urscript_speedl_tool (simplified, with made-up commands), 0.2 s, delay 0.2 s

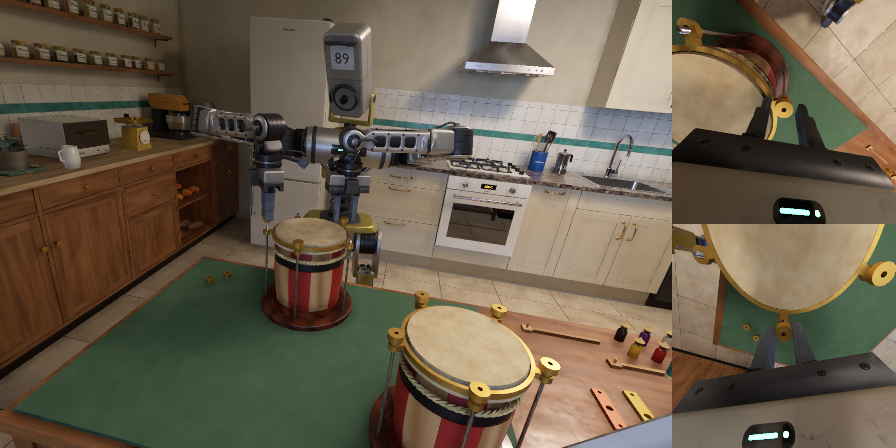R -144 306 826, 0 100 0, 41 0 -91, 23. L 51 327 911, 0 100 0, 97 0 26, 34. Base. Camera 572, 3 36 93, 100 -8 0

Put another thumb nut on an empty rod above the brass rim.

right: speedl(in_tool([0.000, 0.001, 0.026, 0.00, 0.00, 0.00]), a=5)
right: rq_move(253)
left: speedl(in_tool([0.000, 0.000, 0.000, 0.00, -0.01, -2.02]), a=5)
left: rq_move(175)
set_base([0.000, 0.000, 0.00])
